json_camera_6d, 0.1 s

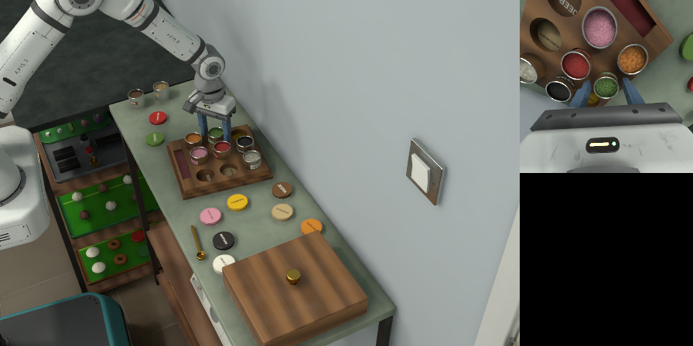R -115 -103 1777, 5 73 68, -88 -29 37, 58. Base. Camera 1186, -4 -73 -68
{"arm": {"position": [-0.115, -0.103, 1.777], "rotation": [-0.468, 0.618, -0.632, -0.883, -0.289, 0.371], "gripper": 0.058}, "base": [0.000, 0.000, 0.000]}

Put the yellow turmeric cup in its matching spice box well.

{"arm": {"position": [-0.116, -0.111, 1.770], "rotation": [-0.467, 0.618, -0.632, -0.883, -0.288, 0.371], "gripper": 0.058}, "base": [0.000, 0.000, 0.000]}
